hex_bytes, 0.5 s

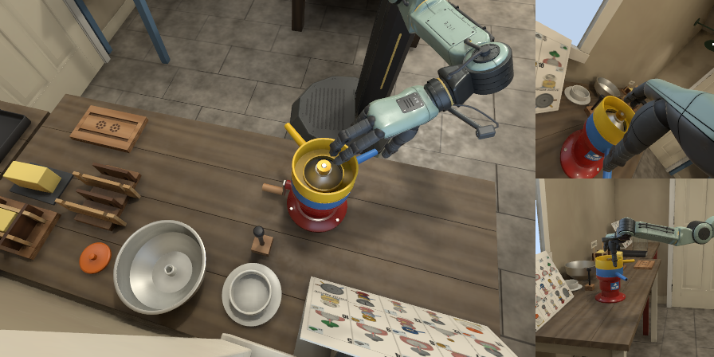R 172 590 363, -39 92 -7, -88 -39 -25, 115, tips 20 -13 147, 31 125 149, 8 126 150, -13 48 79. Base. Camera 847, -6 88 46, 100 6 0

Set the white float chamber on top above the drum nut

8067F57FD800800800000800800800800800800800800800800800800D428619E6
